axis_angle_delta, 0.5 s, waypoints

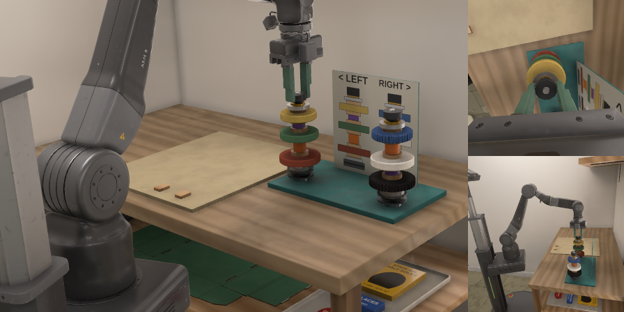R 604 -193 204, 0 0 -100, 88 -47 0, 34. Base. Camera -926 -705 617, 87 38 -32, 38 -92 -6

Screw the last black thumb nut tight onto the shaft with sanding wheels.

position: 0.0 0.1 0.0; rotation: 0.01 -0.01 -1.00 29.6; gripper: 2.4
base: 0.0 0.0 0.0
